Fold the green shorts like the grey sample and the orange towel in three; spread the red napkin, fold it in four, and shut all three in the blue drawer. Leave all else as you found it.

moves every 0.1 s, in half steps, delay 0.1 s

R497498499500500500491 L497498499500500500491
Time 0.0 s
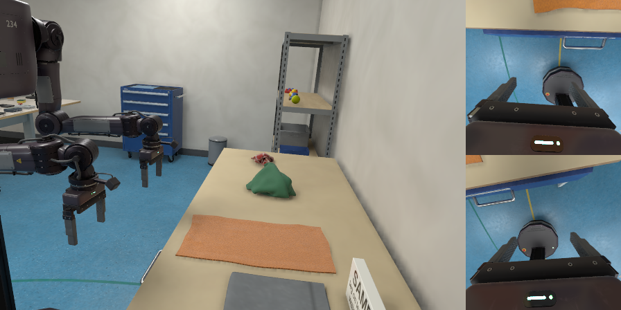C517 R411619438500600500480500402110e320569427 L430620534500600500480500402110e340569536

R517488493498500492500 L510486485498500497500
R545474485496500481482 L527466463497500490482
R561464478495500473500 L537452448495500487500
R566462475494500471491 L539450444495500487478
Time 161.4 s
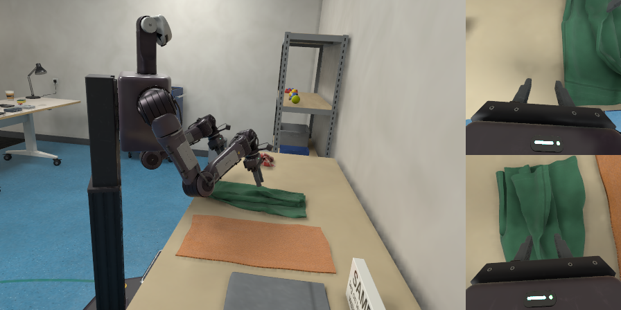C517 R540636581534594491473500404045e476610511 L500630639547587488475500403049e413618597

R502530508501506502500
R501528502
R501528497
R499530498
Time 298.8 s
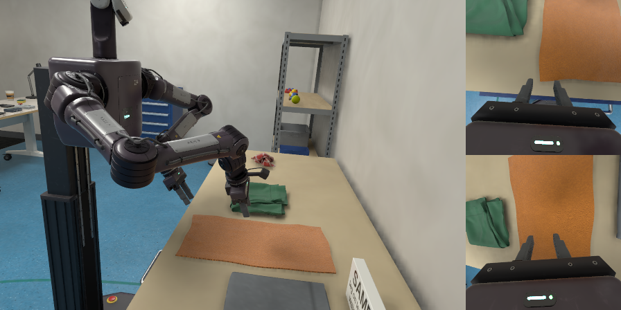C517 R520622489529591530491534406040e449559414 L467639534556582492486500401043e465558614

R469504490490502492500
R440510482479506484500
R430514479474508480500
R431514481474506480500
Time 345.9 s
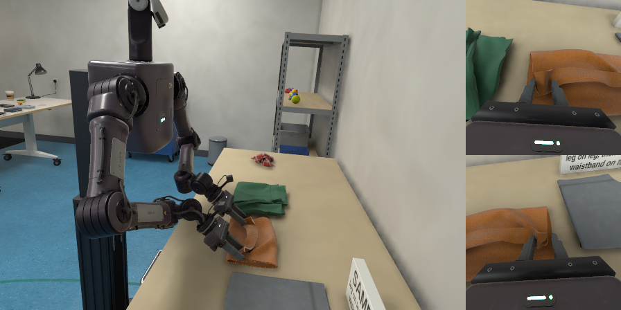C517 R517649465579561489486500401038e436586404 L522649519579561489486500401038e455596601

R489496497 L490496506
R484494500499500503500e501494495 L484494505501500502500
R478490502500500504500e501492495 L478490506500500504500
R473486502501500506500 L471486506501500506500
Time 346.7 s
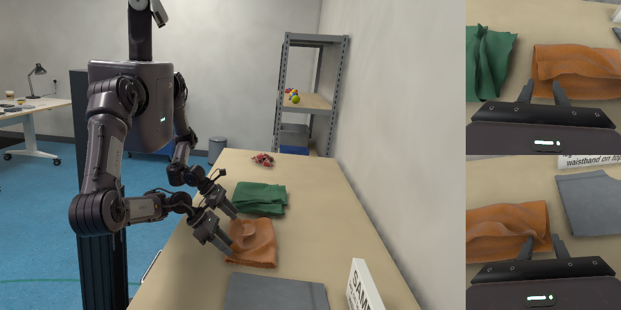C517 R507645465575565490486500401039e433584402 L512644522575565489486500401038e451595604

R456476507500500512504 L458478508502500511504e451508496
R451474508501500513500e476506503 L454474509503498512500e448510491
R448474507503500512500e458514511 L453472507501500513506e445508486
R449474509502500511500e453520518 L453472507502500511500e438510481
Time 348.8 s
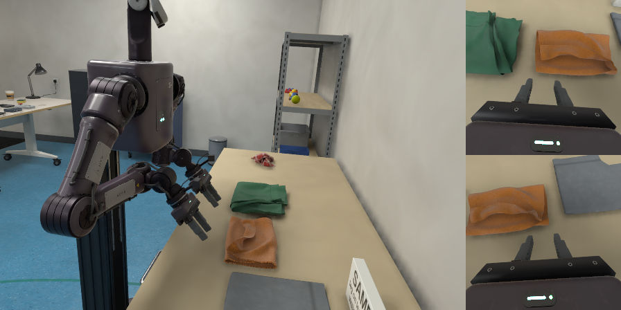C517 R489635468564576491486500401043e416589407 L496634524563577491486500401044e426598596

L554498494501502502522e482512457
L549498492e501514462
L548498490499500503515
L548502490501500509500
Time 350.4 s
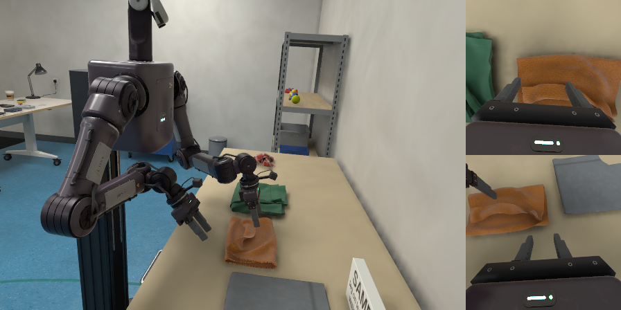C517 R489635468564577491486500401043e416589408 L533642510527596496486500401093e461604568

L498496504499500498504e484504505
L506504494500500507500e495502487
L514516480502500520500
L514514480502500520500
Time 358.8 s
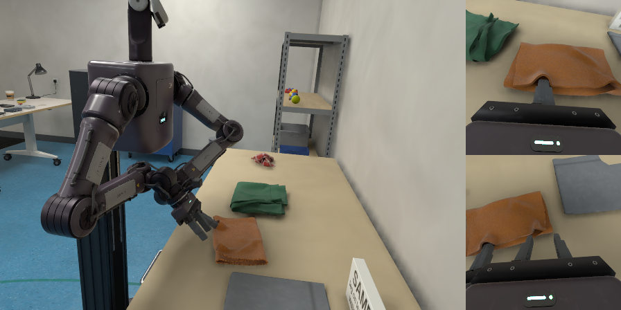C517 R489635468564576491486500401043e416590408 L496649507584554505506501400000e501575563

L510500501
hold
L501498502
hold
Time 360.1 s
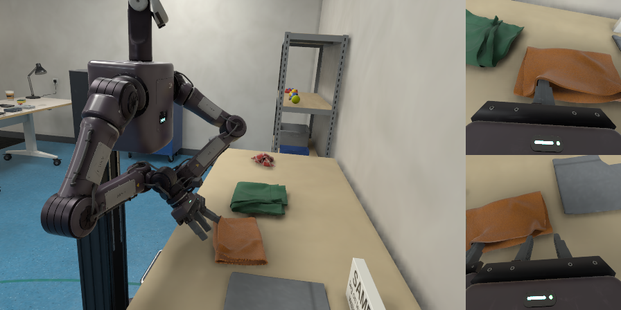C517 R489635468564576491486500401043e416590408 L498647514584554505506500400000e504570567

L495496531500500504500e501490530
L495496531500498504500e501492534
L495498531500498504500e503490528
L496498533499500503500e506486522
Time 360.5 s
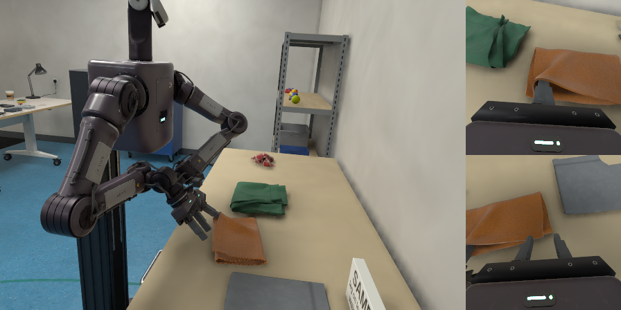C517 R489635468564576491486500401043e416589408 L497647520582558505506500400000e505568573

L496498533499500503500
L496498533
L496498533499500503500
L495498531
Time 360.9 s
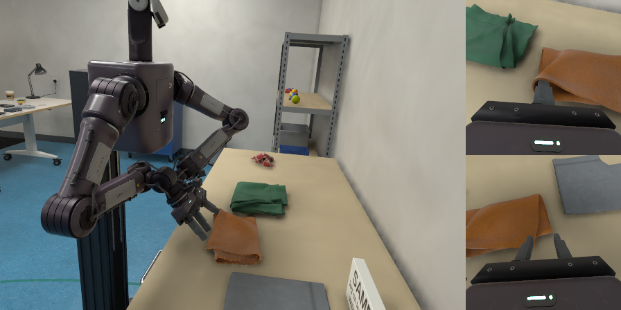C517 R489635468564576491486500401043e416590408 L497646527580559505506500400000e507564577

L496496528501500502500
L495494526500500504500
L494492525e500486528
L494488522500500504500e496488533
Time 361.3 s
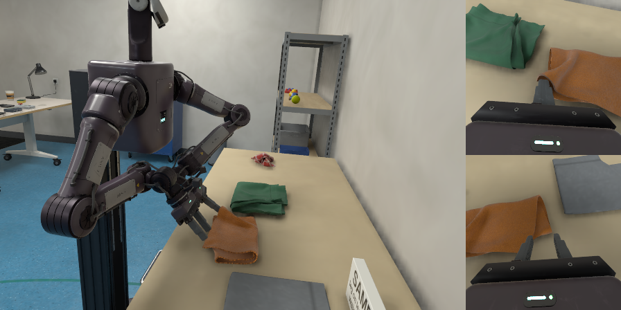C517 R489635468564576491486500401043e416590408 L496646534579561504506500400000e508560580

L494486522500500504500e498486532
L493482520499500503500e498484529
L492478518500500504500e498480529
L493474516500498504500e497480527
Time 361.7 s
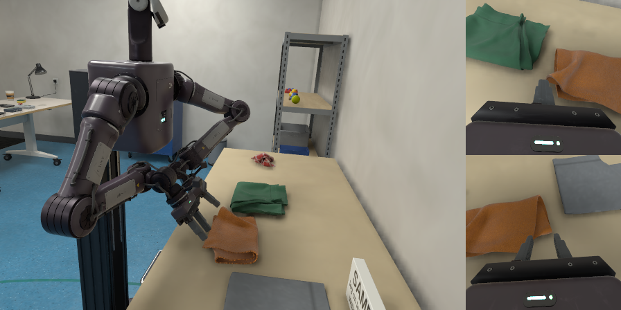C517 R489635468564576491486500401043e416590408 L495643538577564504506500400000e508557587

L492476514499498503500e497482527
L493484509499500503500
hold
hold
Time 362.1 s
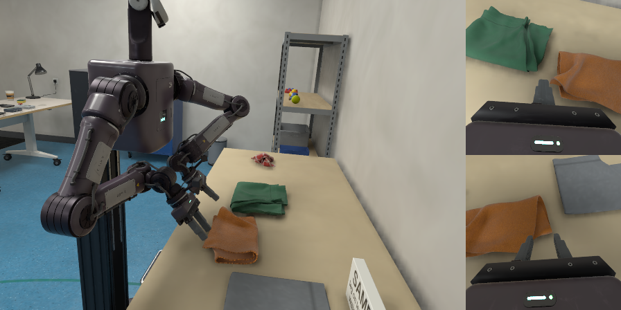C517 R489635468564576491486500401043e416589408 L494638541575566504506500400000e507553592

hold
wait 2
L497500499
hold
hold
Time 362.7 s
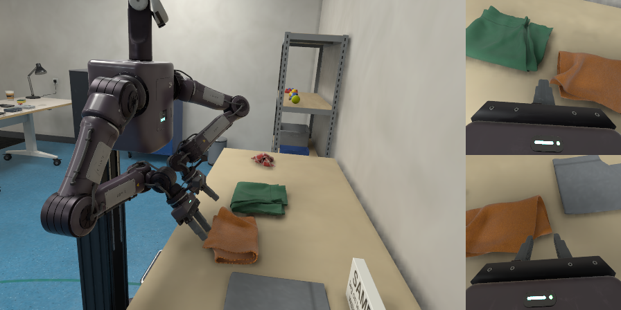C517 R489635468564576491486500401043e416589408 L494638541575566504506500400000e507554592

hold
R497504511 L500498496500504500518
R496510521e487520526 L501496490501508502537e500494507
R497514523e481520530 L502494487500510504500
R495516524e482516529 L500496488500508504540
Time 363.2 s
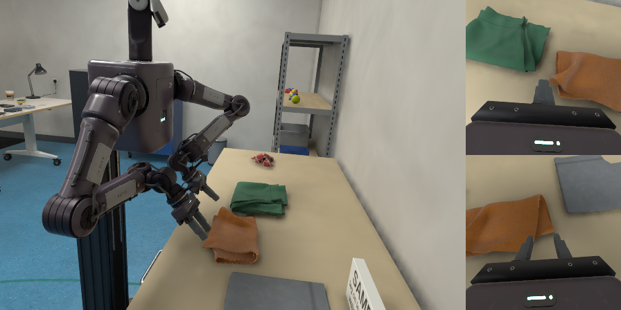C517 R489636470564576491486500401043e415591410 L494638540574567502503500400000e507553592

R495516524502500499500e480514528 L502498487500508504540
R496518521e473512530 L505500485499508503500
R495520524e471512533 L507502484499510503500
R494520525500500500500e471512538 L505508485500510504500
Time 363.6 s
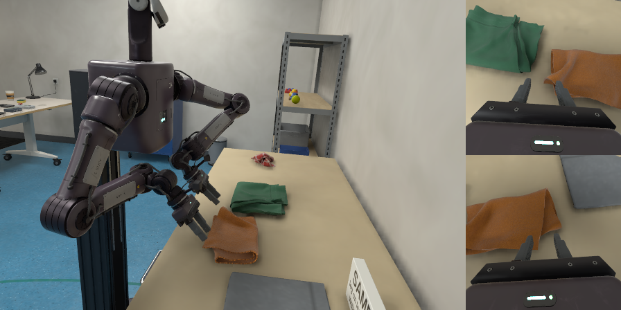C517 R488640476564576491486500401043e409595417 L495637537572569498497500400055e508551593

R494520525e471510538 L507512484500508504500
R494522525e472508535 L509514483500508504500
R494522522e478504529 L509516488500508504500
R496522516e484502521 L510518489500508504500
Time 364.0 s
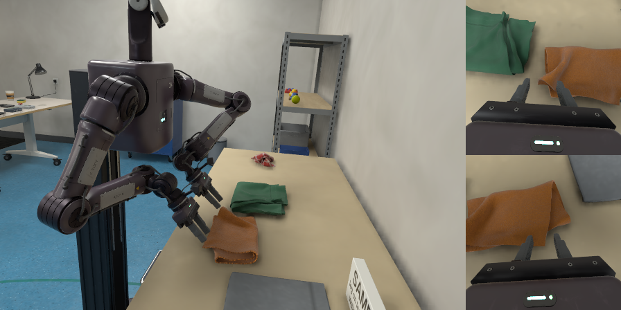C517 R487645481564576491486500401043e403597425 L497640533569572493490500401055e508549592

R498520508e488502514 L508518490
R500518504e490502511 L510516494500502500500
R499516503e494500506 L510516497
R501514502e501500502 L510516497
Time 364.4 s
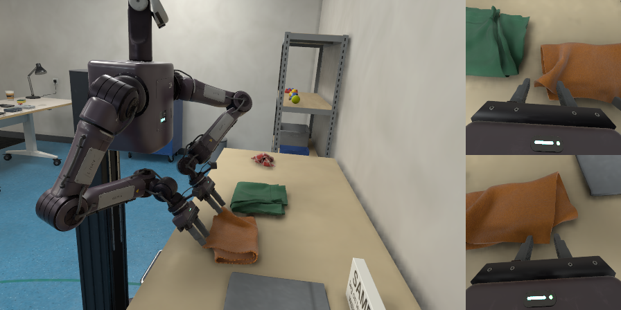C517 R487650484564576491486500401043e400597429 L500644532568573490486500401055e510549589

R501508502
L500502500
R497500499
hold
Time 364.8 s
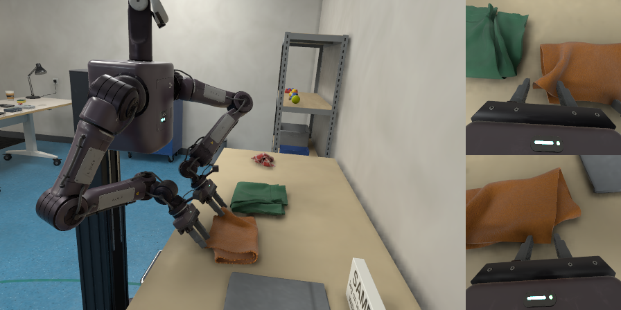C517 R488652484564576491486500401043e400597429 L501646531568573490486500401055e510549587

L497498499500500500487
hold
hold
hold
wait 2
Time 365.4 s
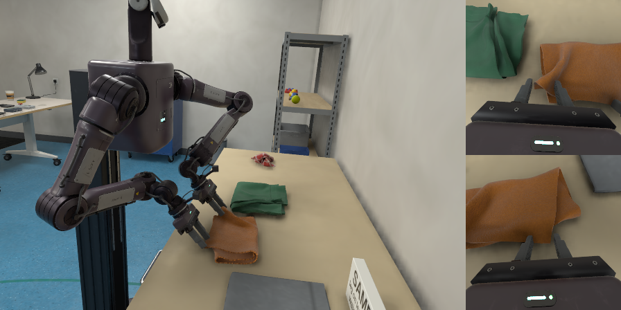C517 R487652484564576491486500401043e399597429 L501646531568573490486500401042e510549587

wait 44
L500500500500500500490
L500500500500500500490
L497500499500500500490
L497502499
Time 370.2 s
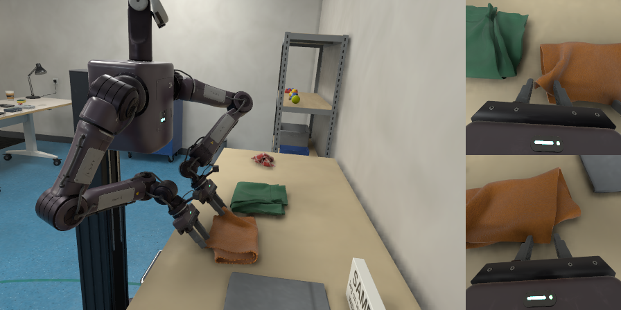C517 R487652484564576491486500401043e399597429 L501646531568573490486500401042e510549587

L499502498500500500490
L497500499500500500490
L497500499500500500490
L497502499500500500490
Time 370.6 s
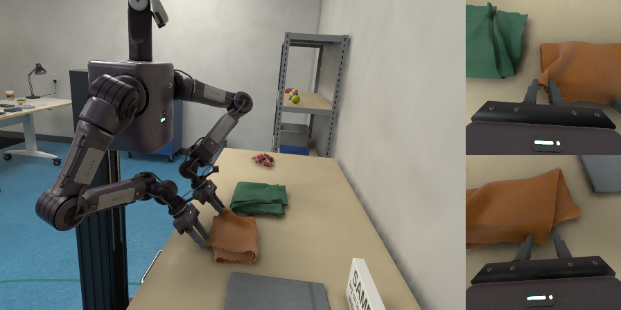C517 R487652484564576491486500401043e399597429 L501647531567573490486500401018e510549587

L497502499500500500491
L497500499500500500493
L497500499500500500494
L497500499500500500495
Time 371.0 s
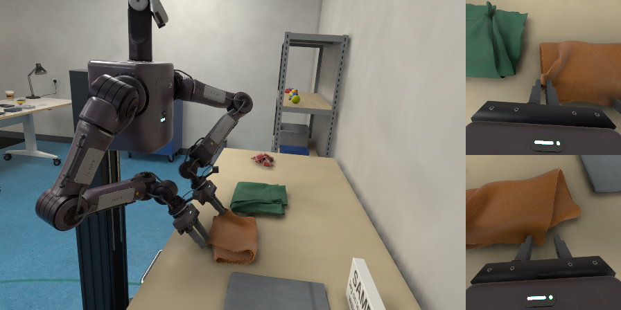C517 R487652484564576491486500401043e399597429 L501647531567573490486500401006e510549587

hold
L500498500
hold
hold
R500500500
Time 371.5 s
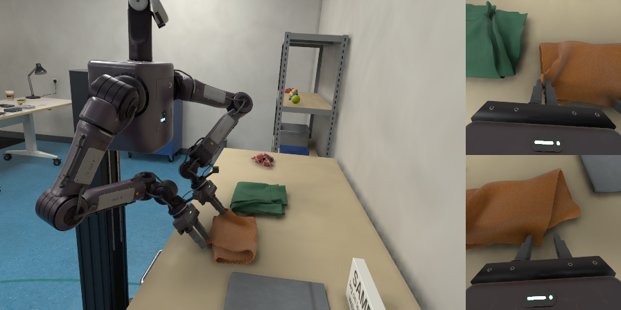C517 R487652484564576491486500401043e399597429 L501647531567573490486500401006e510549587

hold
R502502499
R502502499500500500493
R501500502
R498500504500500500484
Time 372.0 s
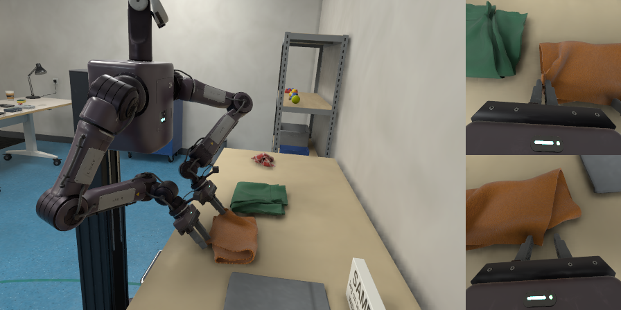C517 R488652484564576491486500401043e400597429 L501647531567573490486500401006e510549587

R498500504
R499500505500500500475
hold
R499500503500500500490
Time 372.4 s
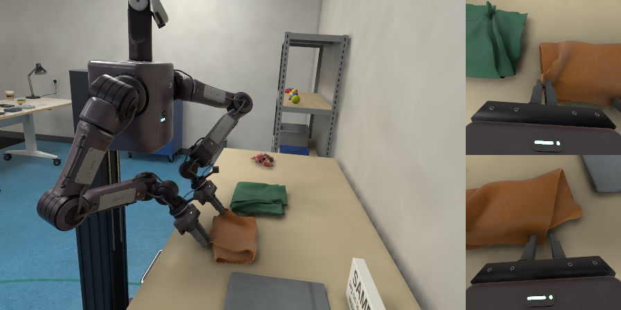C517 R488652485564577491486500401020e400598430 L501647531567573490486500401006e510549587

R499500503
R499500503500500500495
R499500503500500500495
R499502503
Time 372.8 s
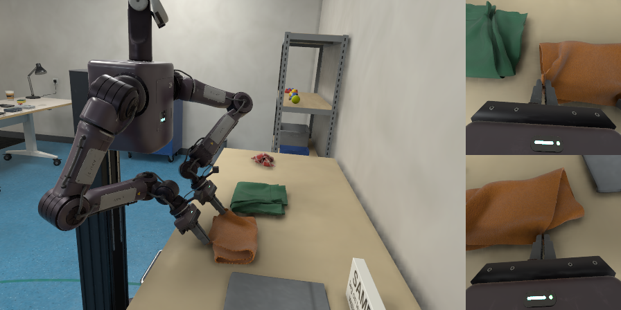C517 R488652485564577491486500401000e400598431 L501647531567573490486500401006e510549587

hold
hold
hold
R497500490 L494498490
R496500481 L491498480
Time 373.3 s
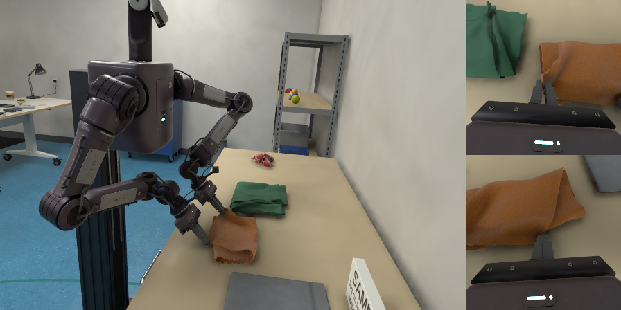C517 R488653486564576491486500401000e400598431 L501647531567573490486500401006e510549587

R493500476 L490498478
R492500475 L491496477
R492500475 L490496476
R493500476 L491496477
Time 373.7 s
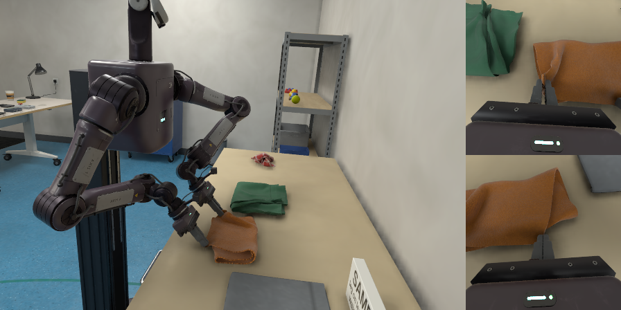C517 R487653481564577491486500401000e399596426 L499647526567573490486500401006e508555589

R493500476 L491496477
R494500478 L490498478
R495500487 L495498487
L498498497
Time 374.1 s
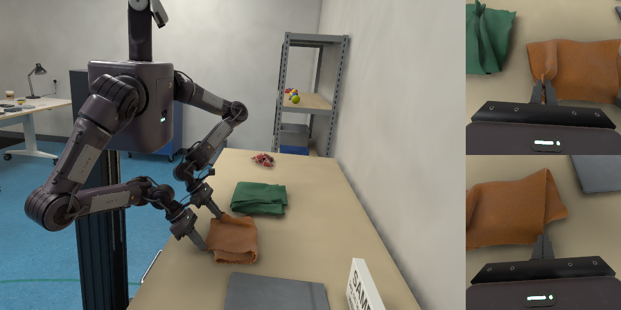C517 R486653476564577491486500401000e398593421 L498647521567573490486500401006e506560589

hold
hold
R500490500
R500482500500500500515
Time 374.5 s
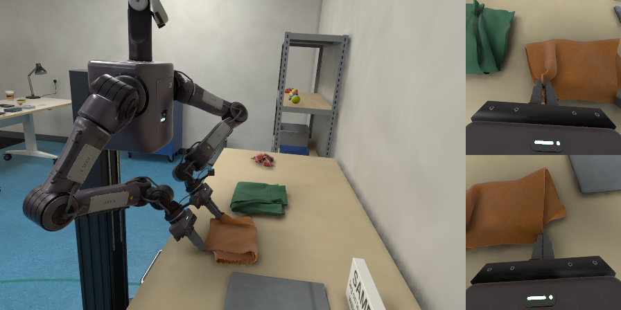C517 R486653475564577491486500401000e398593420 L497646521567573490486500401006e506561589

R499486503
R499494505500500500529
R499496510
R499496514499500498540
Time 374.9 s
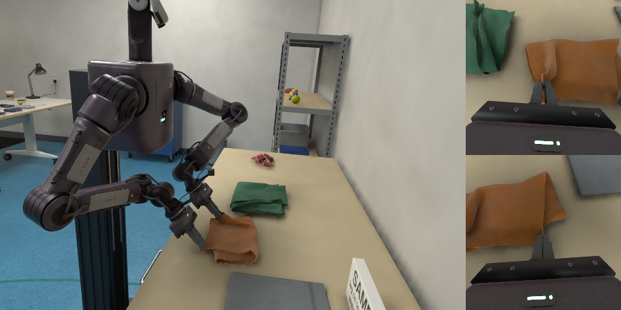C517 R486650476564577491486500401002e398593421 L497646520567573490486500401006e506561589

R499498519499500498528
R498498520500500500500
R498498513
hold
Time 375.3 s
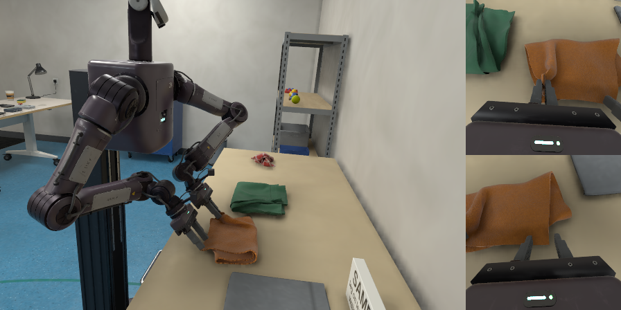C517 R486650479564576491486500401045e398595425 L497646521567573490486500401006e506561589

hold
hold
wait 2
R499500498
hold
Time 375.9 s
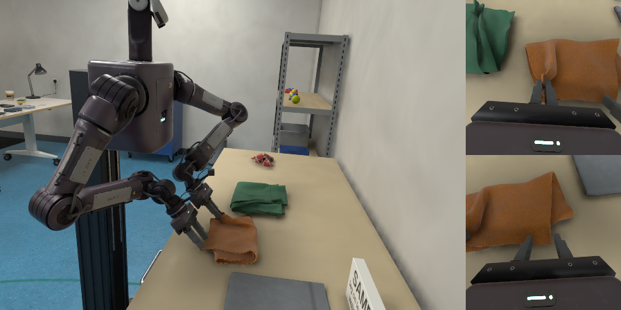C517 R486650480564577491486500401045e398595426 L497646521567573490486500401006e506561589

hold
hold
R499504503501500502500
R498508504500500504500
R498510504500500504500
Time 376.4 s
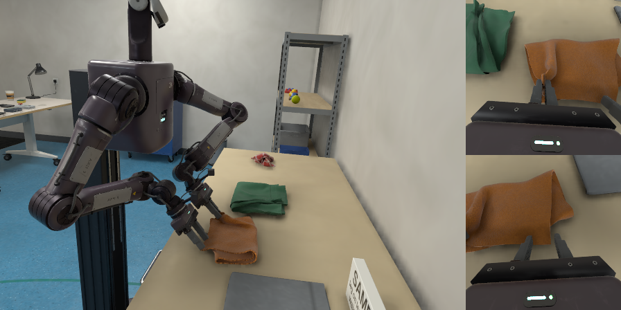C517 R486651480563577491486500401045e398595425 L497646521567573490486500401006e506561589

R498508504500500504500
R498504504
R498502501
hold
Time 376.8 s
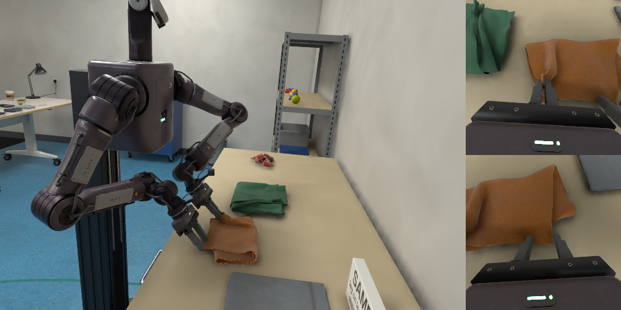C517 R486652481561579491486500401045e398596427 L498646521567573490486500401006e506561589

hold
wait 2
R500500500
R500502500
R500502500500500500494
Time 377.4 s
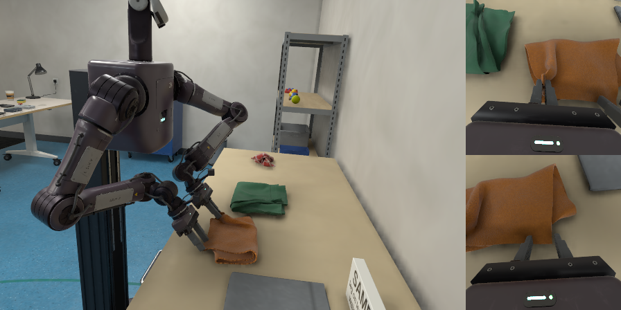C517 R487652481561579491486500401045e398596427 L497646521567573490486500401006e506561589

R500500504
R501500506500500500486
R500500507
R500502507500500500491
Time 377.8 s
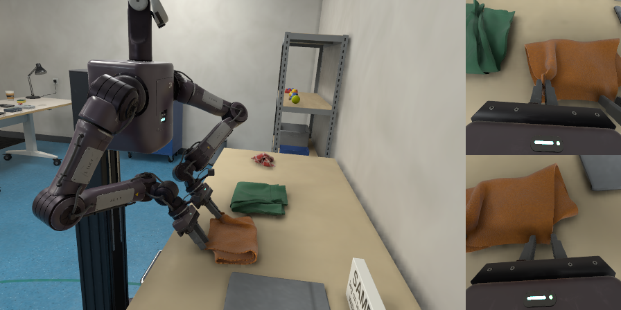C517 R487653481561579492486500401031e399596427 L497646521567573490486500401006e506561589

R501502509
R501502506500500500493
R501502506
R501502506498500501494
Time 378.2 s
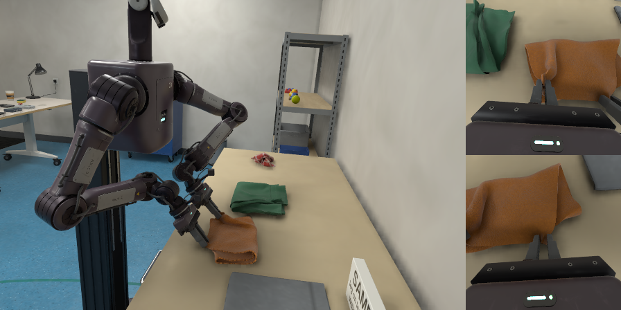C517 R487653483561579492486501401015e399597429 L497646521567573490486500401006e506561589

R500502507
R500504507500500500495
R501504509
R500504507
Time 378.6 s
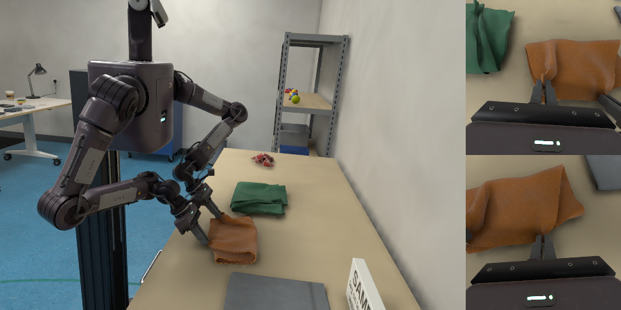C517 R488653485561579491486500401005e399598431 L497646521567573490486500401006e506561589

hold
hold
hold
R503486498498496501500 L502486496500498500500
R510468494498492501500 L503474494500496500500
